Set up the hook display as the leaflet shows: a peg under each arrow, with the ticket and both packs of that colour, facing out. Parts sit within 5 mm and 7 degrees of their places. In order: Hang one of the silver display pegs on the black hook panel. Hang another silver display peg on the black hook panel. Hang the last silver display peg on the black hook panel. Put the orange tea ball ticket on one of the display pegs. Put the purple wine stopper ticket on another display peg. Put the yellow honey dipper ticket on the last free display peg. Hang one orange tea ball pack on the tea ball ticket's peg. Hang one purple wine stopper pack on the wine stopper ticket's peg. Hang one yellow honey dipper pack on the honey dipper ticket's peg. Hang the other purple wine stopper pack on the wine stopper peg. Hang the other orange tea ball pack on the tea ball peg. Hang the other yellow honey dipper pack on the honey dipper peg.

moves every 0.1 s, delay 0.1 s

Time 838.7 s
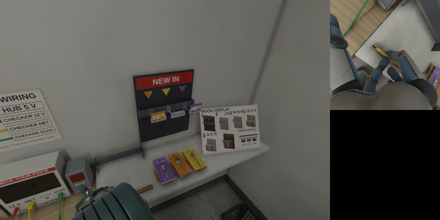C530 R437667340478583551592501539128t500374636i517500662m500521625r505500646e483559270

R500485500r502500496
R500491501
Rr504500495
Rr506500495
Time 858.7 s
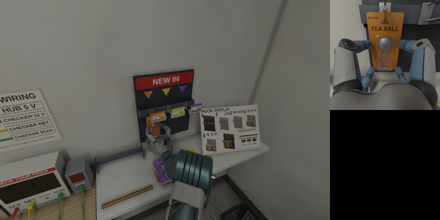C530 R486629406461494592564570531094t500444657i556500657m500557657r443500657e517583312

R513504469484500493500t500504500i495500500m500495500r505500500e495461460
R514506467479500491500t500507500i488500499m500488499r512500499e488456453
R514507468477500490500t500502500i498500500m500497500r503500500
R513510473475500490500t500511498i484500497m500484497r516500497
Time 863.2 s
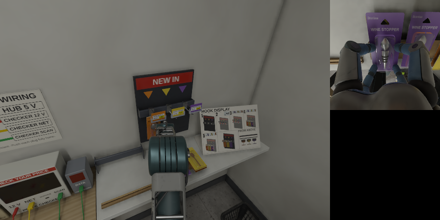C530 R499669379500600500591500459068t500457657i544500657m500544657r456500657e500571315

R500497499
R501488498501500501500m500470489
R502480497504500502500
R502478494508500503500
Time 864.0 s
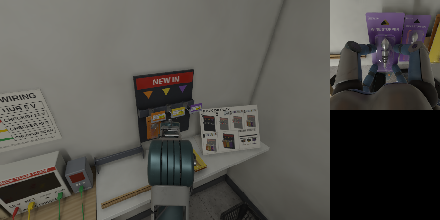C530 R500659377495599511591509459067t500457657i543500657m500543657r457500657e502564304

hold
hold
hold
R507495501505500501500
R514490502510500503500
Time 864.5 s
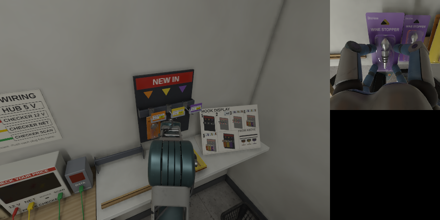C530 R501658377495599513591510460067t500457657i543500657m500543657r457500657e503564302

R523483503515500506500
R529479506519499508500
R533477507521499509500
R534477508522499509500
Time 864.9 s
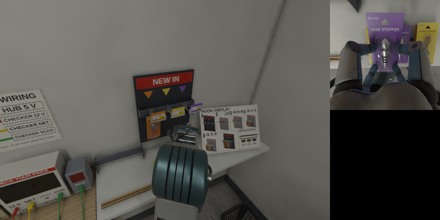C530 R510651380486593535590527465067t500457657i543500657m500543657r457500657e506560295

R533478510522499510500
R531479513522499510500
R530479516522500509500
R530479518523500509500
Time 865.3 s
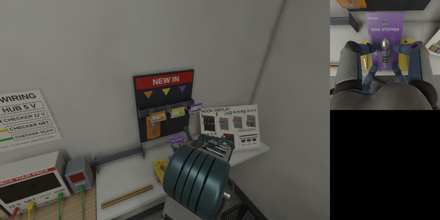C530 R525640386474571565584550480067t500457657i543500657m500543657r457500657e515559291

R529480520523499510500
R528481523523499510500e540516520
R527482525522499510500
R524483524521499509500
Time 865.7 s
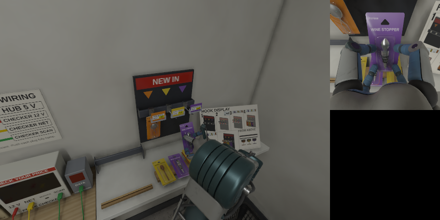C530 R537630396465542584577564500067t500457657i543500657m500543657r457500657e530564299

R521486522519499508500
R516490518515499506500
R509494511510500504500
R505497506506500502500
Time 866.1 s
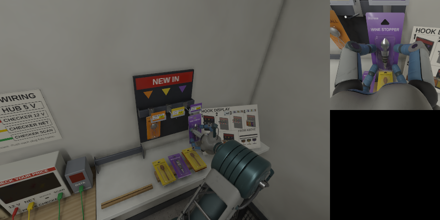C530 R544625403462520590571569514067t500457657i543500657m500543657r457500657e543571306

R501499503
hold
hold
hold
R496501507502500501500
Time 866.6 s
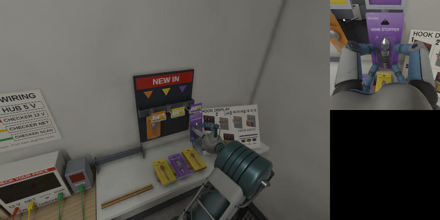C530 R544624404462518591571569516067t500457657i543500657m500543657r457500657e544572307

R493502516504500502500
R491503521505500503500
R491503521505500503500
R491504521506501503500
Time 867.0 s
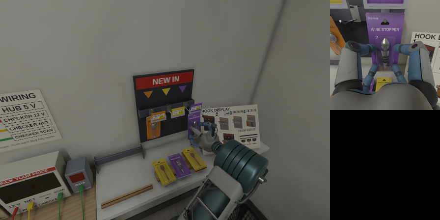C530 R541625411461512591568570520067t500457657i543500657m500543657r457500657e546576313

R490506522507501503500
R489505524508500503500
R488503526508500503500e501523522
R489503525507500503500
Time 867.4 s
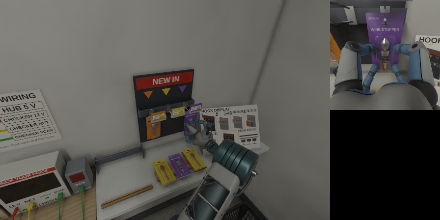C530 R537627421461500592565571527067t500457657i543500657m500543657r457500657e547585322

R490503522506501503500
R494502515504501502500
R497502508502500501500
R499501503
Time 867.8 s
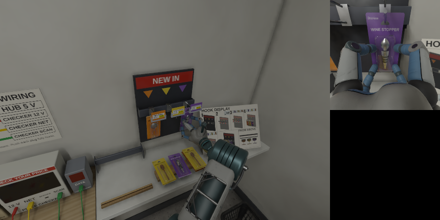C530 R534627429461492592563571532067t500457657i543500657m500543657r457500657e547589328

hold
Rt500519494i469499488m501470489r530499489
Ri469499488m501470489r530499489
Rt500514496i476499492m501477492r523499492
Rt500505499i492500498m500492498r508500498
Rt500499500i501500500m500501500r499500500
Rt500497500i503500500m500503500r497500500
Rt500495500i505500500m500505500r495500500
Rt500486500i514500500m500514500r486500500
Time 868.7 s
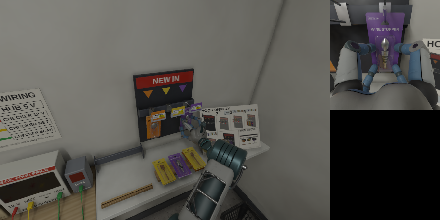C530 R534627429461492592563571533073t500454657i546500657m500546657r454500657e547590329

Rt500484500i515500500m500515500r484500500
Rt500491500i509500500m500509500r490500500
Rt500498500r497500500
Ri499500500m500499500
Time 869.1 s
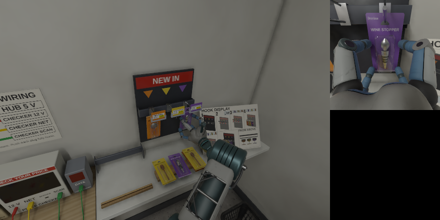C530 R534627429461492592563571533099t500441657i559500657m500559657r441500657e547590329

Rr501500500
Rt500501500
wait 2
R504500491499500499500t500505500i495500500m500495500r505500500
R508501481496500498500
R512502472490500496500t500505500i495500500m500495500r505500500
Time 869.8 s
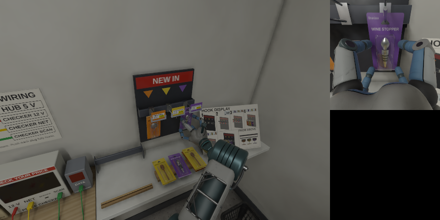C530 R535627425461495592564571531092t500445657i555500657m500555657r444500657e548588326

R513504468484500493500t500504500i495500500m500495500r505500500
R514506467479500491500t500507500i489500499m500489499r511500499
R514507468477499490500t500502500i498500500m500498500r503500500
R512509473476499490500t500510498i485500497m500485497r515500497
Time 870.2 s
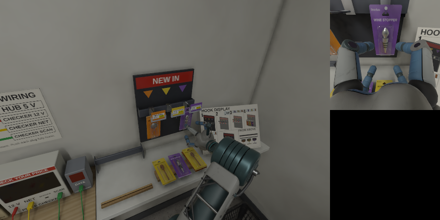C530 R541630412462524590572568512078t500451657i548500657m500548657r452500657e543573313

R511512478475500490500t500498501i503500501m500503501r497500501
R507514484475500489500t500497501i504500501m500504501r496500501
R505515488475500489500t500495501
R504515491476500489500
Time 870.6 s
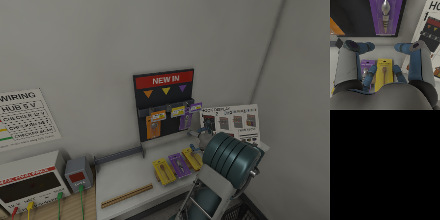C530 R544637404468558575581557490081t500450658i549500658m500549658r451500657e534565308

R504516492476500490500
R503517493476500490500
R503517494476501489500
R502517494477501489500
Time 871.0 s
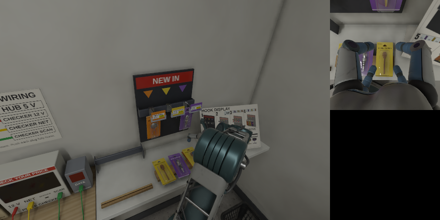C530 R546645400479584550588539473082t500450657i550500658m500550658r450500658e529564311

R502517494478500490500
R502514495481500491500
R501511496485500493500
R500507498490500496500
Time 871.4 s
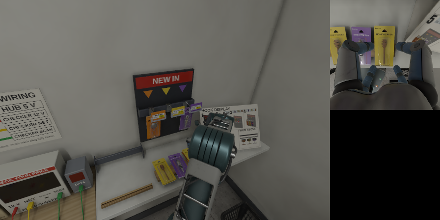C530 R547652397490596525592519465082t500450657i550500658m500550658r450500658e527566318

R500504499494500497500e496506508
Re495505502
R499501499
hold
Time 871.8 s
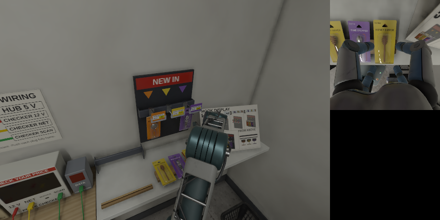C530 R547653396492598520592515464082t500450657i550500658m500550658r450500658e526569320

hold
R499507502497500499500
R498514503494501498500
R498522505491501496500
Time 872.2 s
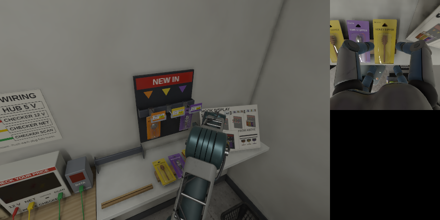C530 R547657397493599515592512463082t500450657i550500658m500550658r450500658e526571323

R497524505490501495500
R496524504491501496500
R498521503493501497500
R500515501496500498500
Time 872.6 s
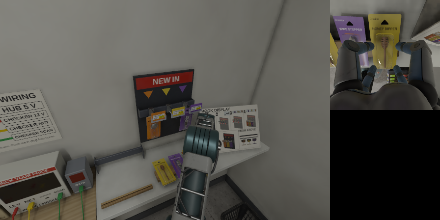C530 R546666398499600502592502460082t500450657i550500658m500550658r450500658e526577332

R499509501498500499500
R499504500
R500502500
hold
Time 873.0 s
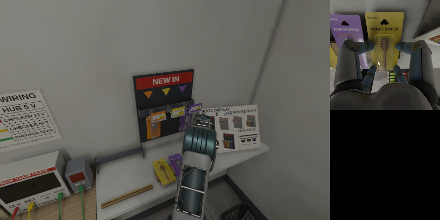C530 R546669398500600500592500460082t500450657i550500658m500551658r450500658e525578334

hold
Rt500505500i495500500m500495500r505500500
hold
Rt500505500i495500500m500495500r505500500
Rt500499500i494500500m500495500r505500500
Rt500499500i494500500m500495500r505500500
Ri499500500m500495500r501500500
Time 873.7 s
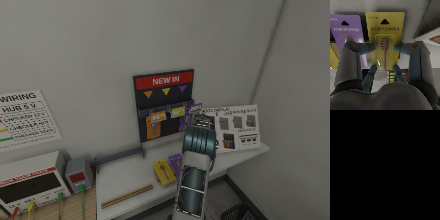C530 R546669398500600500592500460072t500454657i544500657m500544657r454500657e525578334

Rt500505499i494500498m500494498r506500498
Rt500513497i482500495m500482495r519500495
Rt500520494i470500489m500471490r530500490
Rt500520494i468500489m500469489r532500489
R500497500
R501488499502500501500i470500489
R502480497504500502500
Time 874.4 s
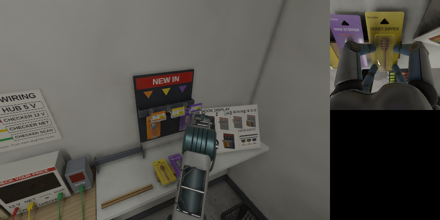C530 R546667398500600501592501460068t500456656i542500657m500542657r456500657e525577332

R503478494507500503500
R502482494508500504500
R501488496506500503500
R501494498
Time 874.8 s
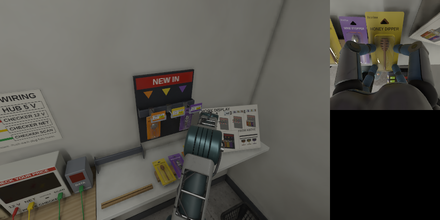C530 R546660397496599510592508461068t500456656i542500657m500542657r456500657e526572327

R501498499
hold
hold
hold
R497495498505499502500
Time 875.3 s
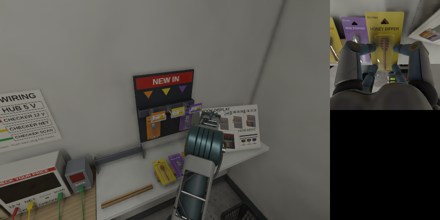C530 R547659396495599511591509461068t500456656i542500657m500542657r456500657e526571325

R495490494510499504500
R492483490515500506500
R490480489518500508500
R488478488521500509500
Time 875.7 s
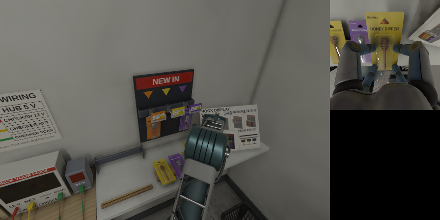C530 R544655394491597524591518463068t500456656i542500657m500542657r456500657e525567317

R487477488522499510500
R486477490522499510500
R485478493522499510500
R484479496522499510500
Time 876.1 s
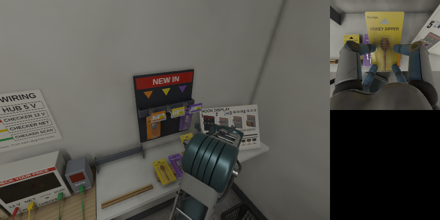C530 R539645391479582553588540473068t500456656i542500657m500542657r456500657e522561302

R483480498522499510500
R482481501522500510500e504504489
R481481503522500510500
R480482504522499510500
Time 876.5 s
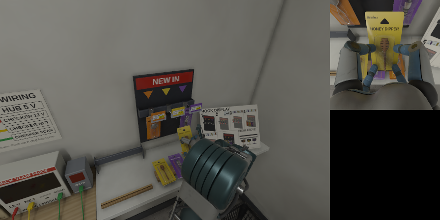C530 R530634391468554578580560492068t500456656i542500657m500542657r456500657e522561294

R482484507522499509500
R484487507519500508500
R487489504514500506500
R491493502509499504500
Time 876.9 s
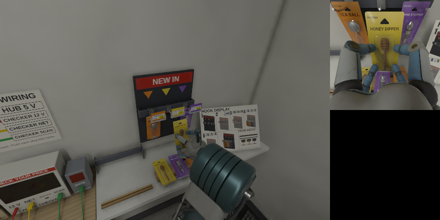C530 R523627393463528589573568509068t500456656i542500657m500542657r456500657e527564296

R496497502505500502500
R498499501503500501500
hold
hold
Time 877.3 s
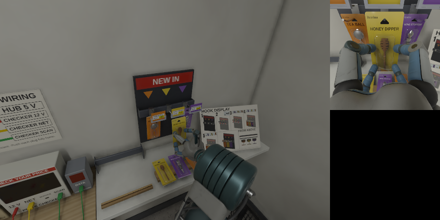C530 R520625394462518591570569516068t500456656i542500657m500542657r456500657e529566298

hold
R497501508502500501500
R493502516503500502500
R491503521504500502500i470501489r531501489
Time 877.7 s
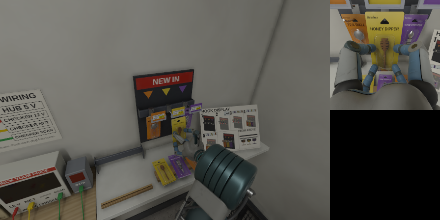C530 R520625395462516591570570517068t500456656i542500657m500542657r456500657e530567299

R491503522506500502500i470501489r531501489
R491505521507500503500i470501489r531501489
R491507522507500503500i470501489r531501489
R489505524507500503500i470501489r531501489
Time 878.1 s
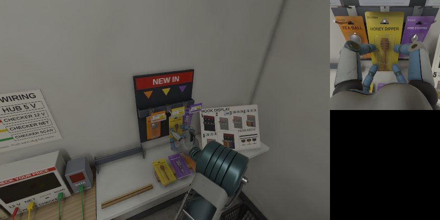C530 R516626405461507592567571523068t500456656i542500657m500542657r456500657e533575311

R488503527508500504500i470501489m499470489r531501489
R489503526508500504500i470501489m499470489r531501489e497525520
R491503522506501503500i470501489m499470489r531501489e494522514
R492501513504501501500i470502489m499470489r531502489e494515508
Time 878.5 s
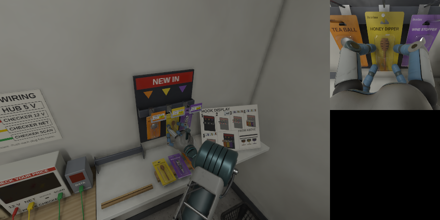C530 R511628416461495592563571531068t500456656i542500657m500542657r456500657e533584320

R496502508502500501500i470502489m499470489r531502489e497511504
Ri470502489m499470489r531502489
Ri470502489m499470489r531502489
R500500500i470502489m499470489r531502489
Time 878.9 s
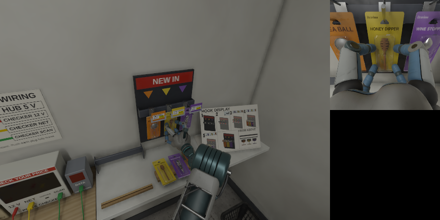C530 R510628419461492592562571533068t500456656i542500657m500542657r456500657e532587321

Ri470502489m499470489r531502489
Rt500514497i477501493m499477493r524501493
Rt500505499i492500498m500492498r508500498
Rt500499500i501500500m500501500r499500500
Rt500497500i503500500m500503500r497500500
Rt500495500i505500500m500505500r495500500
Rt500486500i515500500m500515500r487500500
Rt500486500i516500500m500516500r485500500
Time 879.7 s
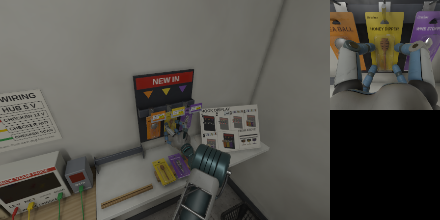C530 R510628419461492592563571533077t500451657i547500657m500547657r452500657e532587321

Rt500493500i510500500m500510500r491500500
Ri503500500m500503500r498500500
Rt500502501
hold
hold
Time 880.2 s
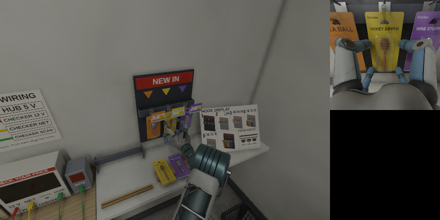C530 R510628419461492592563571533098t500442657i559500657m500559657r441500657e532587321

R504500491499501499500t500505500i495500500m500495500r505500500
R508501481496501498500e501491482
R512502472490500495500t500505500i495500500m500495500r505500500e499477471
R514503468484499493500t500504500i495500500m500495500r505500500e495464465
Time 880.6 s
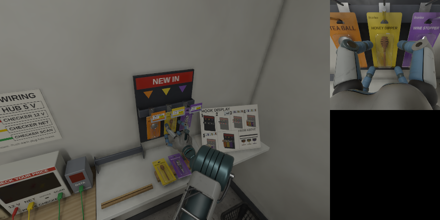C530 R513629412461500592565571528089t500447658i554500657m500555657r446500657e532582314

R515505467479500491500t500508499i489500499m500489499r511500499e487460461
R514508469477500490500t500502500i497500500m500497500r502500500
R511510473476500489500
R510513478475500489500
